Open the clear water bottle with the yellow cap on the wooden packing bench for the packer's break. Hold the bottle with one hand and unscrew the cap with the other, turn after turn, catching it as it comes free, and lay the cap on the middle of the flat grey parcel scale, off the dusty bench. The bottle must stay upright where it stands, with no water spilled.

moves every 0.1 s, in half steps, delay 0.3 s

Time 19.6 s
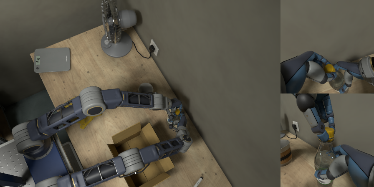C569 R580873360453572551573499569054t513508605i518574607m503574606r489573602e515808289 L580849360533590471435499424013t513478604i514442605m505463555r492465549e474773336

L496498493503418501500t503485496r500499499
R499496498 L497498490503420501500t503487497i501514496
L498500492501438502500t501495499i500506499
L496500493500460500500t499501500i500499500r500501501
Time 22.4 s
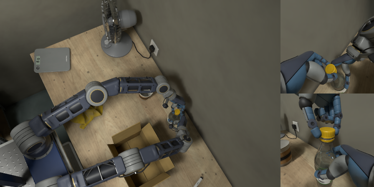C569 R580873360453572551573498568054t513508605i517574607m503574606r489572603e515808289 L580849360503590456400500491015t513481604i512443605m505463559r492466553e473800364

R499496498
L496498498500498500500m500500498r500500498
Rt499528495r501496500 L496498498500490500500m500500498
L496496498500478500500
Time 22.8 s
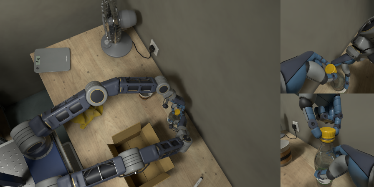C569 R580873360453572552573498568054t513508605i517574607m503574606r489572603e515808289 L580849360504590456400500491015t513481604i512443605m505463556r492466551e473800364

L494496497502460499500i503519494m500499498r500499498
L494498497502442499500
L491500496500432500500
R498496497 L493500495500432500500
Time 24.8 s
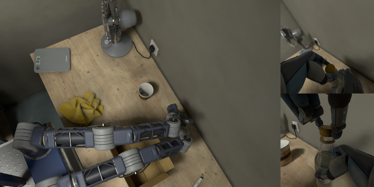C569 R580873360453572552573498568054t512508605i517574607m503574606r490573603e515808289 L580846359543590510523500403015t513481604i512443605m505462553r492464547e485790312

hold
hold
L497498499
hold
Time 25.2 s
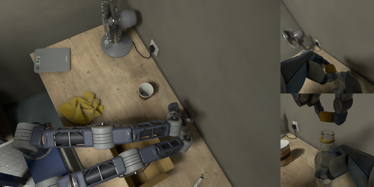C569 R580873360453572551573498568054t512508605i516575607m503574606r490573603e515808289 L580841359542590510524500403015t513481604i512443605m505462553r492464547e485789312

Rt501517498i500496500m501491499r500497500 L489496504
Rt500503500i500499500m500498500r500499500 L469494514500498500500
Rt500498500i500502500m500502500r500502500 L444490528500496500500
Rt500497500i500504500m500504500r500504500 L419486540500494500500
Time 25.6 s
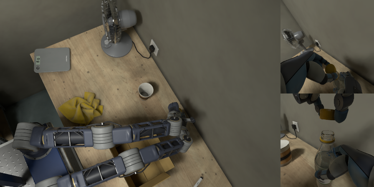C569 R580873360453572551573498568054t512508605i516575607m503574606r490573603e515808289 L580841359542590510523500403015t513481604i512443605m505462553r492464547e484788312

Rt500491500i500506500m500508500r500509500 L403488547500494500500
Rt501484498i501509498m500513499r500512500 L397490550500494500500
Rt501487498i501510497m500509499r500510499 L398494552500494500500t500483496r500499500
Rt501494499i502510497r500506499 L398498552500492500500
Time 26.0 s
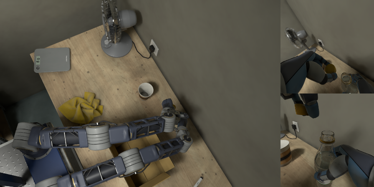C569 R580873360453572552573498568062t512504605i516579607m503578606r489576603e515808289 L567840366542590512526500404015t513481604i512443605m505462553r492464547e477772308

R498494497t500499500i502509497 L397500550501492502500
R504486491i501505498 L397504550501494502500
R512476481i500499500 L398506552500494500500
R519464473i499497501 L400508551500492500500
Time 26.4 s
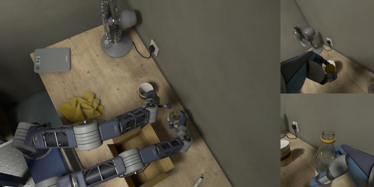C569 R580873360453572551573498568081t513491603i518590604m503588605r489587602e515808289 L545839377542590514531500405016t512481604i512443605m505462553r492464547e468760307

R521454465500504500500i499495502 L400510551500492500500
R522446457499516498500 L399514549500494500500
R517442451497526499500 L400516551500494500500
R513440446497530499500 L400516551501494502500
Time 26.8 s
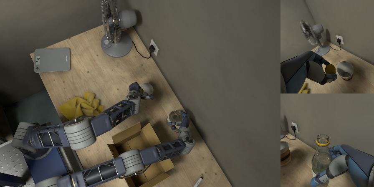C569 R584867355453572551573498568081t512491604i518590604m503588605r489587602e516806286 L524841388541590516536500407016t512481605i512443605m505462553r492463547e463755308

R509444444497530499500 L400516551501492502500t502482495i503517495
R502444443497532499500 L401518548500492500500
R499448443497530499500e471420470 L401518548500494500500
R497454451498526501500e473436474 L400518551500494500500
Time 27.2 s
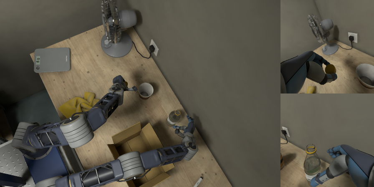C569 R588855345464573558584499554081t512491604i517587605m503588605r489587602e513786281 L503845399540590518540500408016t512481604i512443605m505462553r492463547e462753310

R497464460498522501500 L400518551500494500500
R497472471497516499500 L400516551500494500500
R498482480497508499500 L399516549500492500500e515520549
R498490492 L401518548500492500500
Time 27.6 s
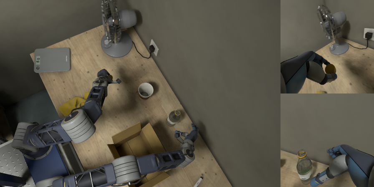C569 R589845334477574564594500535081t512491604i517587605m503588605r489587602e507772276 L482849409539590519544500410015t512481604i513443606m505462553r492463547e464755317

L401518548500494500500
R497498502500500500500 L400516551500494500500
R497498499 L400518551500494500500e503528577
R497498499 L402518550500494500500e500532579
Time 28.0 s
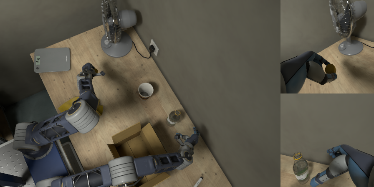C569 R589843331480575564596500529081t512491604i517587605m503588605r489587602e505769275 L461853420538590521548500412015t512481604i513443606m505462553r492463547e466759329

L401518548500494500500e493532583
L399520549500492500500
L402524550502492499500
L404528549500494500500e476542590
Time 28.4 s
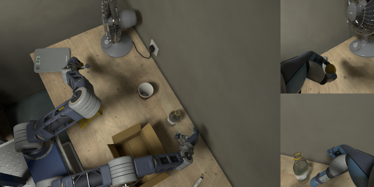C569 R589843331480575564596500529081t512491604i517587605m503588605r489587602e505769275 L440857431537590523552500415015t512481604i513443606m505462553r492463547e465765346

L405534548500494500500
L408540544500494500500
L411550542503494501500e465564583
L417560541501494502500t503483495e466574577
